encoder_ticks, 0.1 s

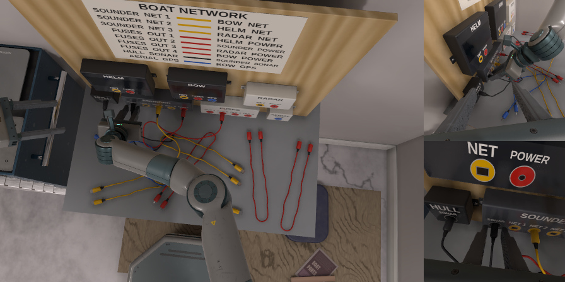R joints 73 -14 -104 59 -145 68 91, 727 206 93, 69 1 -72, 1 -100 0, 29. L joints 80 72 -89 90 -44 49 -67, 631 379 266, 36 -72 -59, -89 -45 0, 77. Torso joints 828. Base. Camera 395 -110 1271, 21 2 -98, 11 -99 0
2880,1889,870,2720,398,2824,3087,29,2954,2865,1033,3073,1542,2611,1288,77,828,0,0,2048

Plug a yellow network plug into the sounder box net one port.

2898,1907,881,2797,407,2889,3119,29,2954,2866,1032,3074,1542,2610,1288,77,828,0,0,2048
